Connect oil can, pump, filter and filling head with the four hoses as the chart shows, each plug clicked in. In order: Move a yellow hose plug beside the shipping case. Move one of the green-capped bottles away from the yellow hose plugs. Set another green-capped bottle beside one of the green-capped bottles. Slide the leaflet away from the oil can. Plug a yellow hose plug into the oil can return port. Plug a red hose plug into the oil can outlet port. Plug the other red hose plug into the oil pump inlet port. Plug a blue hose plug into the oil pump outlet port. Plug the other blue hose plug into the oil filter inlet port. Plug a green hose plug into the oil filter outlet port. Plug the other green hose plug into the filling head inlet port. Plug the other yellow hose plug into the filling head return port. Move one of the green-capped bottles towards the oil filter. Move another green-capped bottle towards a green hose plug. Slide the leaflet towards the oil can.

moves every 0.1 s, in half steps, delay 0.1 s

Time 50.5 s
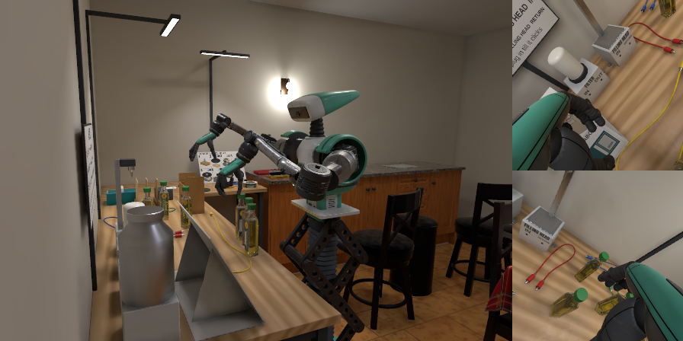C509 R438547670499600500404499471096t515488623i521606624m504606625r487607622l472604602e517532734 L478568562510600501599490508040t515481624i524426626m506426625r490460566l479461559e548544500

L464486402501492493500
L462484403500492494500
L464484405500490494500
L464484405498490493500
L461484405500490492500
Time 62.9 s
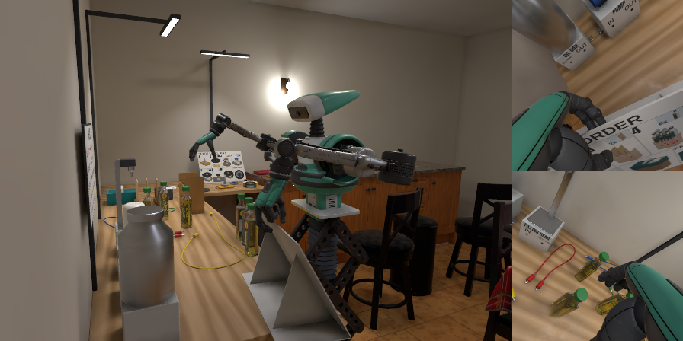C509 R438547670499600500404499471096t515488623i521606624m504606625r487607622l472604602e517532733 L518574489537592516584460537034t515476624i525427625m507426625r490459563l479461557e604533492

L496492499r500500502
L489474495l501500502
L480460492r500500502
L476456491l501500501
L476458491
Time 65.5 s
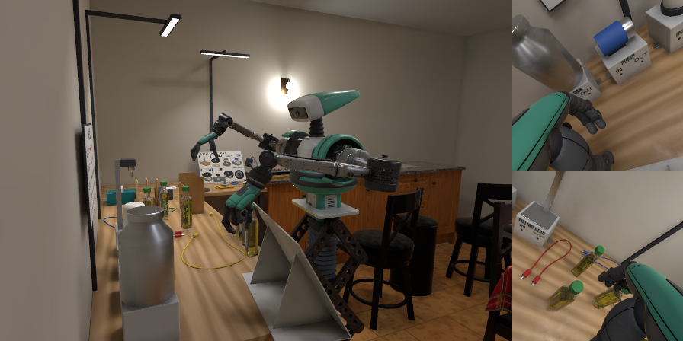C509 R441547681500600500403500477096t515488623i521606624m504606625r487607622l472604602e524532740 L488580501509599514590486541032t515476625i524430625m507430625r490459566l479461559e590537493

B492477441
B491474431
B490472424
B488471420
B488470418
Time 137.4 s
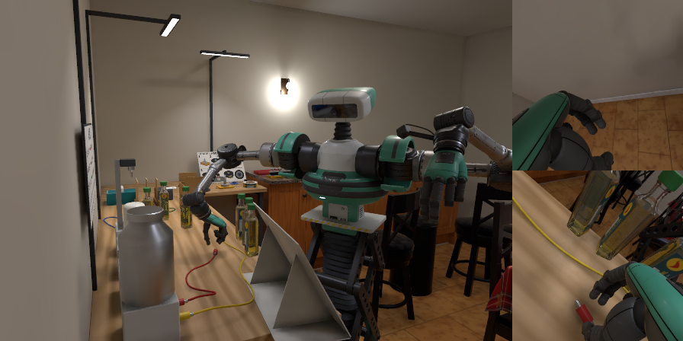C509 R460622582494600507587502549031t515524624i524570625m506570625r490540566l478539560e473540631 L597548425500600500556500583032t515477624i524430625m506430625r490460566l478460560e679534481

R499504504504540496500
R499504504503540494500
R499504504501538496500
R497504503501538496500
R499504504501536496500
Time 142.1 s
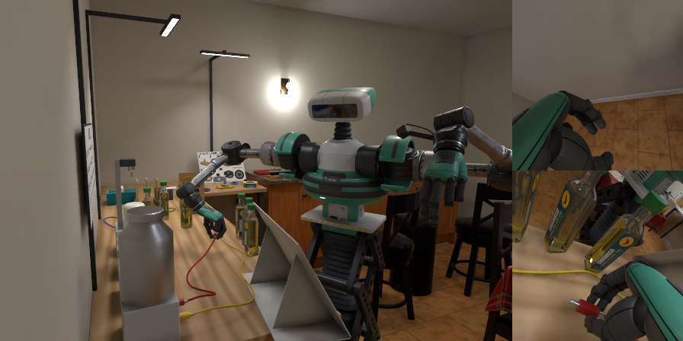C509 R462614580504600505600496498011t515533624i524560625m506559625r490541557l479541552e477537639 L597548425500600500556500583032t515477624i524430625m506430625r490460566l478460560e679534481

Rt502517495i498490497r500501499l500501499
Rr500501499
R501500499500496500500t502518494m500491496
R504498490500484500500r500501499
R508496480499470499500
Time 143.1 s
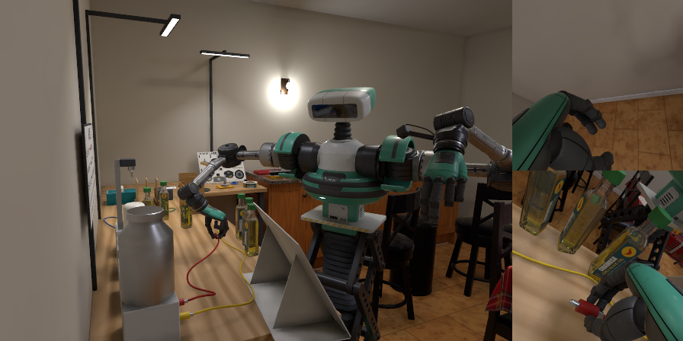C509 R465613573502600504594496535011t516533624i524560625m507559625r490543555l478542551e472540630 L597548425500600500556500583032t515477624i524430625m506430625r490460566l478460560e679534481

R509494476499462499500
R511494474499460499500
R511496474499460501500
R512496476499460501500
R512496476497462500500
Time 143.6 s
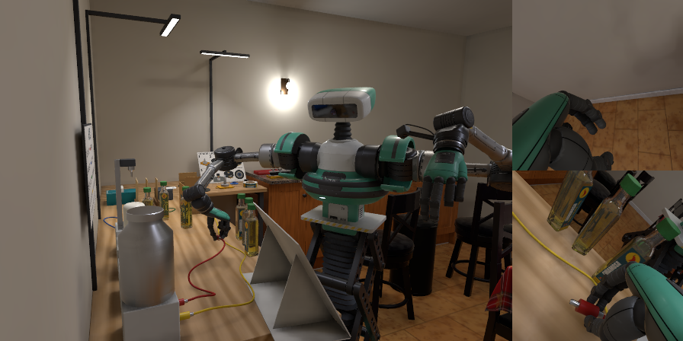C509 R467612567501600503576497565011t516533624i524560625m507559625r490543555l478542551e469542623 L597548425500600500556500583032t515477624i524430625m506430625r490460566l478460560e679534481

R511496474497462500500e491502472
R509496476497462500500e491498469
R509496476497460500500
R511496477497460500500
R511496474499462501500
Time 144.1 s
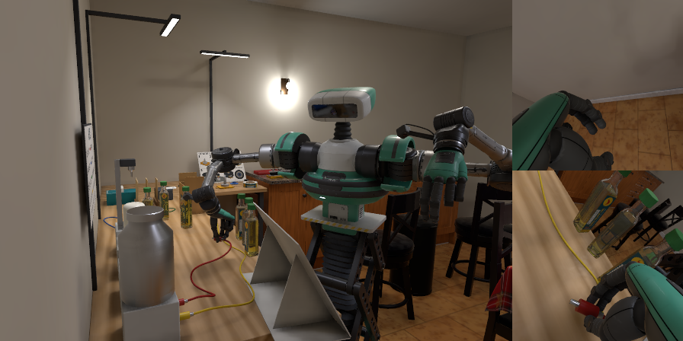C509 R470611560501600501549499587011t516533624i524560625m507559625r490543555l478542551e467543616 L597548425500600500556500583032t515477624i524430625m506430625r490460566l478460560e680534481

R509496470496462502500
R502496458489464503500
R494498445482468505500
R490498435475470506500
R486496431472472506500
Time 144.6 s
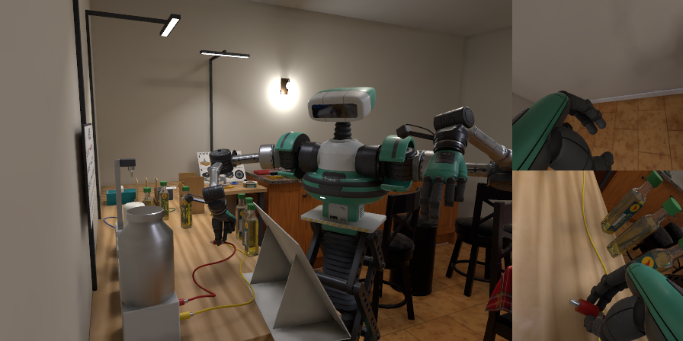C509 R470611548498599489521511597011t516533624i524560625m507559625r490543555l478542551e466544609 L597548425500600500556500583032t515477624i524430625m506430625r490460566l478460560e680534481

R484494430472474506500t502520493i498488496
R483492431472474504500
R483486431470472502500
R481484433473472502500
R481502430479470505500
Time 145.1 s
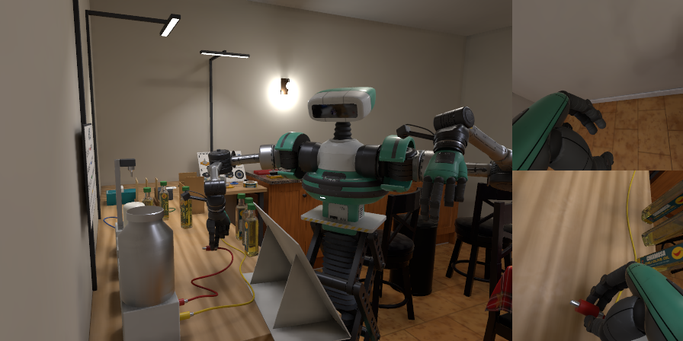C509 R466608529501594465497535594011t516533624i525559626m507559625r490543555l478542551e465543604 L597548425500600500556500583032t515477624i524430625m506430625r490460566l478460560e680534481

R478528427485468505500
R478546427485468505500
R480550428483472503500e502514460
R481544438483476500500e502508469
R485534452487482499500e504512473
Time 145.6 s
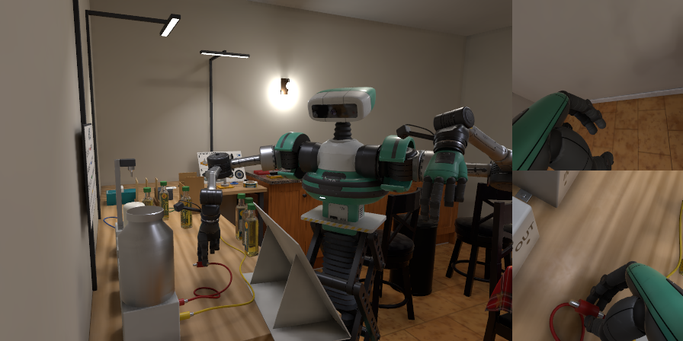C509 R461617511509588454474547584011t516533624i525559626m507559625r490543555l478542551e465547594 L597548425500600500556500583032t515477624i524430625m506430625r490460566l478460560e679534481

R491518475492490500500e503508489
hold
hold
R501500501
hold
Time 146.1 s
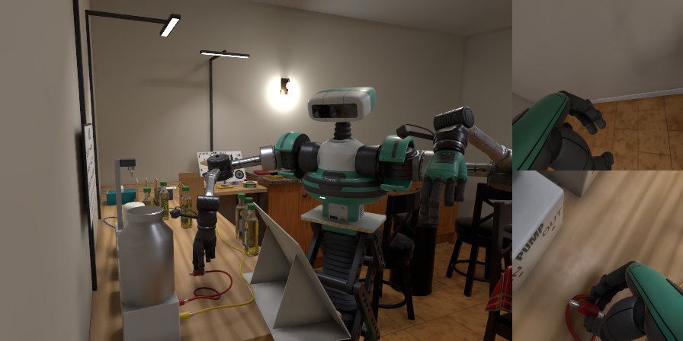C509 R460619507511586451470550581011t516533624i525559626m507559625r490543555l478542551e466547592 L597548425500600500556500583032t515477624i524430625m506430625r490460566l478460560e680534481

R487504493501502496500
R461510483503506491500
R441514475504508490500
R434516471505508489500
R441512475504506493500
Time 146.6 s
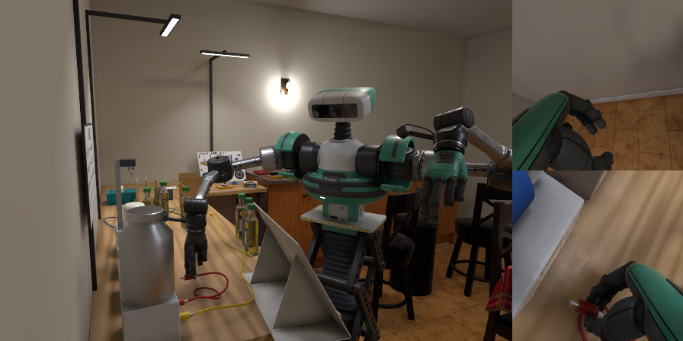C509 R450622503515587453477550584011t516533624i525559626m507559625r490543555l478542551e467549585 L597548425500600500556500583032t515477624i524430625m506430625r490460566l478460560e680534481

R456506480501504496500
R470500488500502500500
R480498492
R486498495
R487498493500502500500
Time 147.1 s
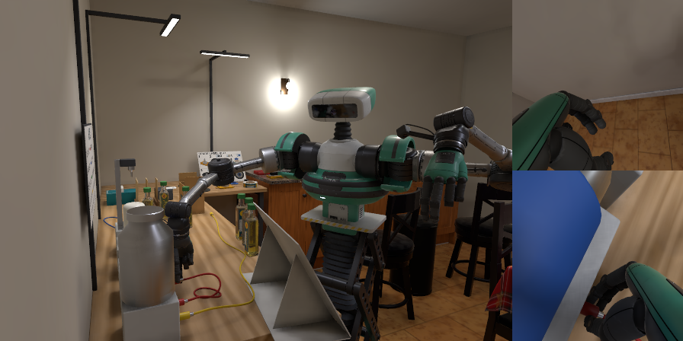C509 R443623500516587453480549585011t516533624i525559626m507559625r490543555l478542551e469550578 L597548425500600500556500583032t515477624i524430625m506430625r490460566l478460560e680534481

R489498495
R489498495
hold
hold
Rt504519493i497488495m499490495
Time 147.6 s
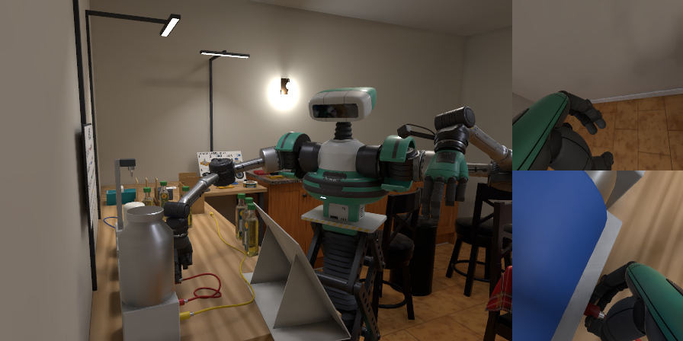C509 R442623499517587454481549585011t515533624i524559626m506559625r490543555l478542551e469550577 L598548425500600500556500583032t515477624i524430625m506430625r490460566l478460560e680534481

R494498497
R510498504
R527498512
R542500520t503516495i498489496m500493497
R543498522t503517495
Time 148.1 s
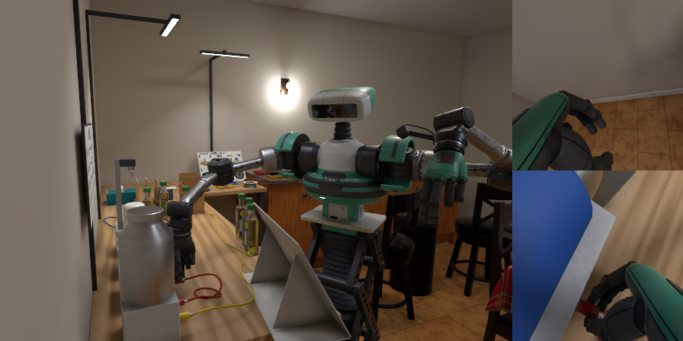C509 R447623501516587453480549585011t516533624i523559625m506558625r490543555l478542551e468550581 L597548425500600500556500583032t515477624i524430625m506430625r490460566l478460560e679534481

R530498515500498500500t503519494i498488496m500492497
Rt502520493
Ri498488495
R500500500500500500500
R500500500
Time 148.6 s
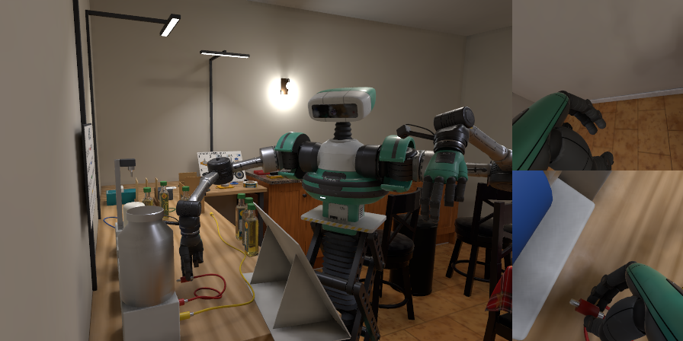C509 R451623503516587453480549584011t516533624i524559625m506558625r490543555l478542551e467550584 L597548425500600500556500583032t515477624i524430625m506430625r490460566l478460560e680534481

hold
R490500496
R474504489499498501500
R466504484
R470502485500498503500
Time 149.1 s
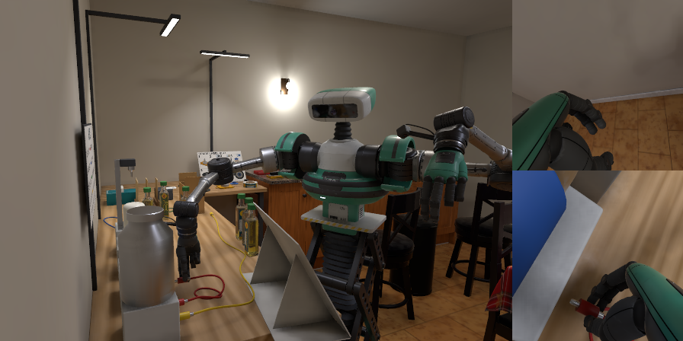C509 R446623501516587453479550584011t516533624i524559625m506558625r490543555l478542551e468550582 L597548425500600500556500583032t515477624i524430625m506430625r490460566l478460560e680534481

R477500489
R484500493
R486498495
R487498493
R489498495
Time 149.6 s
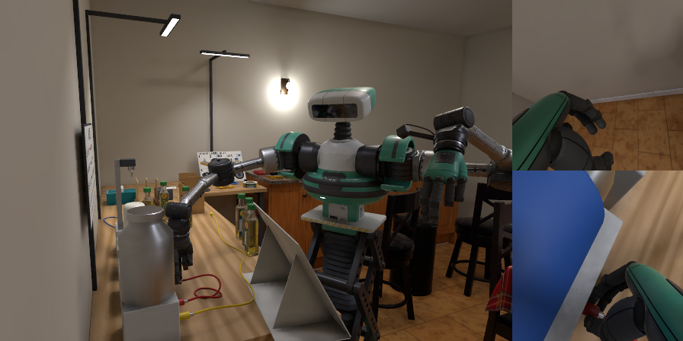C509 R442624500516587453478549584011t515533624i523560625m506558625r490543555l478542551e469550578 L597548425500600500556500583032t515477624i524430625m506430625r490460566l478460560e680534481

hold
hold
hold
R509498503
R527496512
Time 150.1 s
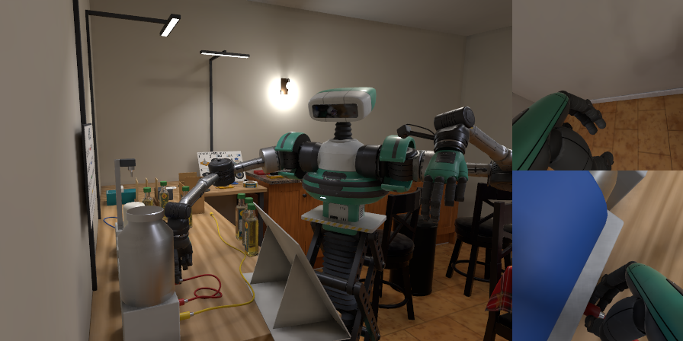C509 R443623500515587453478549584011t516533624i523560625m506558625r490543555l478542551e469550578 L597548425500600500556500583032t515477624i524430625m506430625r490460566l478460560e680534481

R543498519
R544498523t501516495i498489496m500493496
R530496515t501517494m500492496
hold
hold
